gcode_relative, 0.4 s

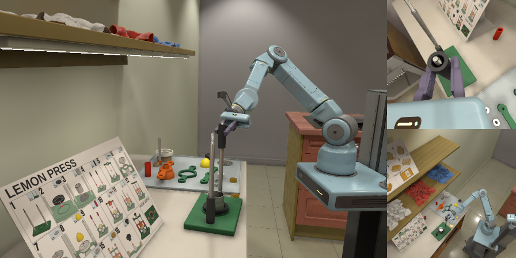R 583 179 266, 60 67 -43, 75 -67 1, 25. Base. Camera 733 1178 495, -6 -97 -22, -100 6 1

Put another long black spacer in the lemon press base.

G91 G1 X0.1 Y-0.5 Z-65.6 A0.0 B0.0 C0.0 S18.5
